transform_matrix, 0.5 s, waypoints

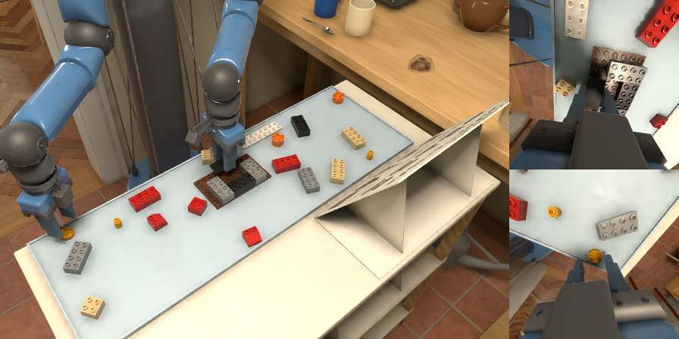R 325 -464 52, 0 0 -100, 61 -79 0, 41. L 385 -95 51, 1 0 -100, 100 0 1, 31. Base. Camera 974 -502 804, -51 44 -74, 63 78 3
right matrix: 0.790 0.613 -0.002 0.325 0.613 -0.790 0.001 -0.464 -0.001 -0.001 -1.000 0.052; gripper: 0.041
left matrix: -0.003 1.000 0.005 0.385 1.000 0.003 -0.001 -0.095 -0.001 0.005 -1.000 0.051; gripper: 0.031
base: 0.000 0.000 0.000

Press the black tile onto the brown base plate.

right matrix: 0.790 0.613 -0.002 0.325 0.613 -0.790 0.001 -0.464 -0.001 -0.002 -1.000 0.052
left matrix: -0.003 1.000 0.006 0.385 1.000 0.003 -0.001 -0.095 -0.001 0.006 -1.000 0.036; gripper: 0.001
